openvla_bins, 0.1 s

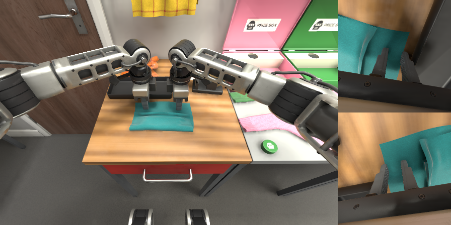R 37 -34 577, 0 62 79, 0 79 -62, 25. L -89 -36 579, 0 61 79, -1 -79 61, 25. Base. Head 0 52. Camera 1248, 0 -62 -79

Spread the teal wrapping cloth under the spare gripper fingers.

128 129 129 128 128 128 58 128 128 129 128 128 128 58 128 128 128 128 128
